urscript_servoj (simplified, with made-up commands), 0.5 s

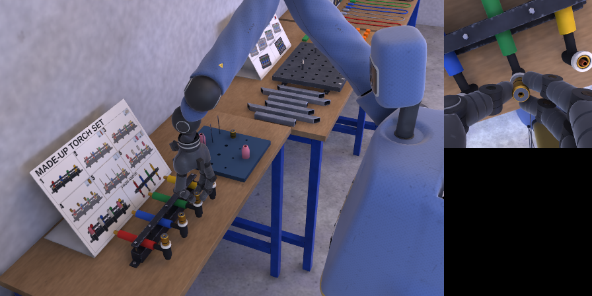R joints 134 6 -113 116 -56 32 -52, 567 128 89, 0 -3 -100, -32 -95 3, 7, tips 0 -16 176, 15 14 178, -15 12 178. Torso joints 506. Base. Camera -79 963 998, 45 -68 -58, -86 -52 -5
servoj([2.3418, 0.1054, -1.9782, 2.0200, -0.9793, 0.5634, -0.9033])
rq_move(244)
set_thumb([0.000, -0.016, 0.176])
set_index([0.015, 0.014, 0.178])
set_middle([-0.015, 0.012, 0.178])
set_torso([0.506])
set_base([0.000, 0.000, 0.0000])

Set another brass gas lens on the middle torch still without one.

servoj([2.2520, 0.1467, -1.8929, 2.0044, -1.0936, 0.5456, 0.0460])
rq_move(255)
set_thumb([0.000, -0.004, 0.171])
set_index([0.015, 0.004, 0.174])
set_middle([-0.015, 0.005, 0.175])
set_base([0.000, 0.000, -0.0001])
